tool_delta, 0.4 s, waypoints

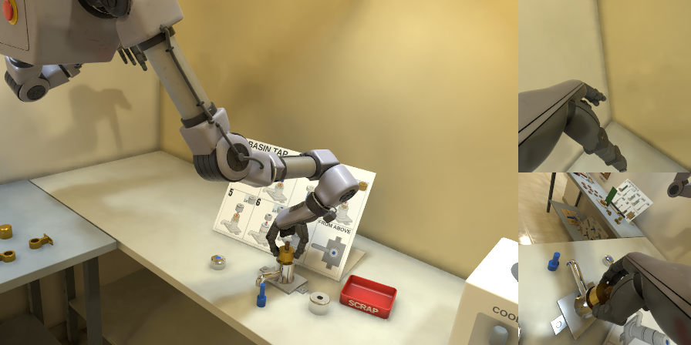R 116 587 994, 0 100 1, -98 0 22, 35, tips 15 22 124, 23 72 125, 5 71 125, -12 43 56, -28 40 51. L -391 244 1632, 43 87 23, 30 10 -95, 96, tips 15 12 123, 26 -105 124, 5 -106 125, -16 -106 122, -40 -102 103. Base. Camera 671, 3 36 93, 100 -8 0

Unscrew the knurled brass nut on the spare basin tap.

R500501499500501497507t499495499i501505500m500505500r500500501l500499501 L500500500500500500500 B500500500
